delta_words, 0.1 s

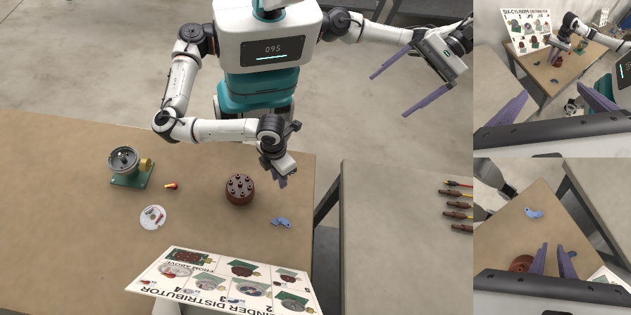R 134 803 384, 21 98 -6, 52 -16 -84, 26. L 432 593 551, -70 65 -31, -63 -34 70, 128. Camera 903, 0 86 50, 100 0 0

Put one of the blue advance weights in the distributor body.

R right 1 down 9 near 21 tipnear 2 ccw 13 tipleft 3 L right 0
